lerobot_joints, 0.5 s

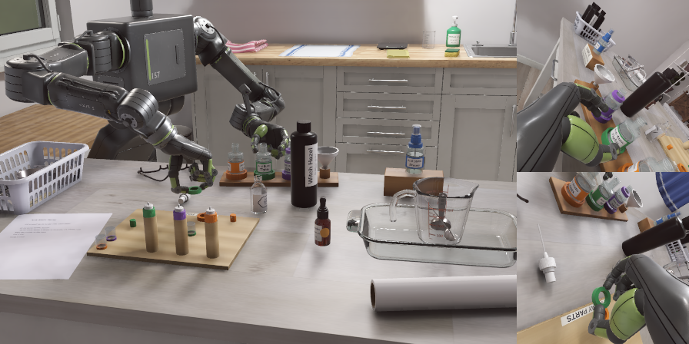R joints 87 70 -95 82 118 -53 -68, 524 -386 51, 18 -9 -98, 42 91 -1, 14, tips 18 26 107, 17 66 108, 6 44 67, -10 40 59, -21 39 54. L joints 38 25 -70 110 -22 -50 149, 504 -74 64, 40 -88 -25, -91 -42 0, 50, tips 15 -15 125, 23 -79 126, 6 -79 125, -10 -41 66, -21 -39 60. Torso joints 422. Base. Camera 1337 -1301 512, -55 77 -32, 82 57 -3
{"right_j1.pos": 86.5, "right_j2.pos": 69.6, "right_j3.pos": -95.0, "right_j4.pos": 82.0, "right_j5.pos": 117.7, "right_j6.pos": -53.0, "right_j7.pos": -67.7, "right_grip.pos": 14, "right_thumb_x.pos": 17.9, "right_thumb_y.pos": 25.9, "right_thumb_z.pos": 106.9, "right_index_x.pos": 17.3, "right_index_y.pos": 65.8, "right_index_z.pos": 107.9, "right_middle_x.pos": 6.3, "right_middle_y.pos": 43.7, "right_middle_z.pos": 66.6, "right_ring_x.pos": -10.0, "right_ring_y.pos": 40.0, "right_ring_z.pos": 59.2, "right_little_x.pos": -21.3, "right_little_y.pos": 39.5, "right_little_z.pos": 53.8, "left_j1.pos": 38.3, "left_j2.pos": 24.6, "left_j3.pos": -70.4, "left_j4.pos": 109.6, "left_j5.pos": -22.4, "left_j6.pos": -49.5, "left_j7.pos": 149.4, "left_grip.pos": 52, "left_thumb_x.pos": 15.4, "left_thumb_y.pos": -14.6, "left_thumb_z.pos": 124.6, "left_index_x.pos": 23.3, "left_index_y.pos": -79.3, "left_index_z.pos": 125.8, "left_middle_x.pos": 6.4, "left_middle_y.pos": -79.3, "left_middle_z.pos": 125.4, "left_ring_x.pos": -9.6, "left_ring_y.pos": -40.7, "left_ring_z.pos": 65.7, "left_little_x.pos": -21.4, "left_little_y.pos": -39.0, "left_little_z.pos": 59.7, "t1.pos": 421.6, "forward.pos": 0.0, "left.pos": 0.0, "turn_left.pos": 0.0}

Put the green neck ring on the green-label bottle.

{"right_j1.pos": 93.3, "right_j2.pos": 62.7, "right_j3.pos": -98.7, "right_j4.pos": 92.0, "right_j5.pos": 108.6, "right_j6.pos": -49.4, "right_j7.pos": -48.1, "right_grip.pos": 0, "right_thumb_x.pos": 17.9, "right_thumb_y.pos": 32.3, "right_thumb_z.pos": 104.4, "right_index_x.pos": 18.5, "right_index_y.pos": 57.7, "right_index_z.pos": 104.6, "right_middle_x.pos": 6.3, "right_middle_y.pos": 44.2, "right_middle_z.pos": 63.0, "right_ring_x.pos": -10.0, "right_ring_y.pos": 41.1, "right_ring_z.pos": 57.1, "right_little_x.pos": -21.4, "right_little_y.pos": 40.7, "right_little_z.pos": 51.5, "left_j1.pos": 38.0, "left_j2.pos": 24.4, "left_j3.pos": -70.3, "left_j4.pos": 109.3, "left_j5.pos": -23.1, "left_j6.pos": -49.1, "left_j7.pos": 149.8, "left_grip.pos": 52, "left_thumb_x.pos": 15.5, "left_thumb_y.pos": -14.8, "left_thumb_z.pos": 124.7, "left_index_x.pos": 23.3, "left_index_y.pos": -79.0, "left_index_z.pos": 125.8, "left_middle_x.pos": 6.4, "left_middle_y.pos": -78.9, "left_middle_z.pos": 125.3, "left_ring_x.pos": -9.6, "left_ring_y.pos": -40.8, "left_ring_z.pos": 65.8, "left_little_x.pos": -21.3, "left_little_y.pos": -39.1, "left_little_z.pos": 59.1, "t1.pos": 422.5, "forward.pos": 0.1, "left.pos": 0.0, "turn_left.pos": 0.0}
